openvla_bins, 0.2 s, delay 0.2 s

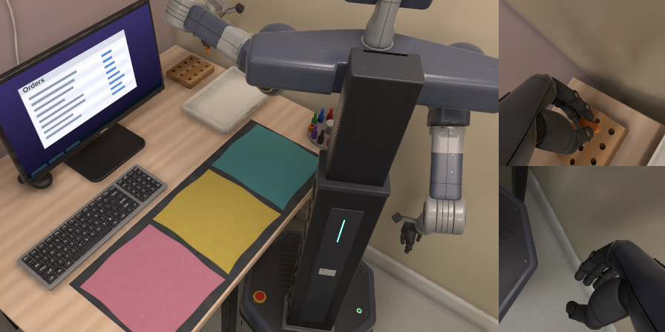R 533 270 1586, -8 85 51, 11 -51 86, 30, tips 15 24 125, 21 69 125, 4 69 125, -12 70 122, -28 72 109. L -154 -455 1720, -4 66 75, 43 69 -59, 3, tips 14 -37 124, 24 -55 125, 6 -55 126, -10 -43 56, -22 -42 51. Base. Camera 1843, 4 -67 -74

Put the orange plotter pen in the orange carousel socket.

128 128 128 128 128 128 78 128 128 128 128 128 128 128 128 128 128 128 128 128 128 128 154 146 114 129 120 120 0 128 127 127 128 128 128 128 128 128 128 128 128 128 128 128 128 128 128
